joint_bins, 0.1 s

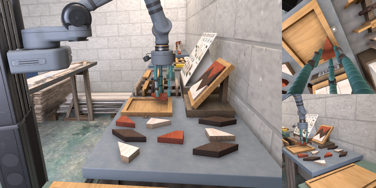R joints 23 -29 49 109 -6 25 8, 561 -25 58, 0 0 -100, 14 99 0, 47. Torso joints 859. Base. Camera 230 -943 338, 23 93 -28, 97 -25 -4

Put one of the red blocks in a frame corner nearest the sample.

128 128 130 128 129 126 128 85 128 128 128 128
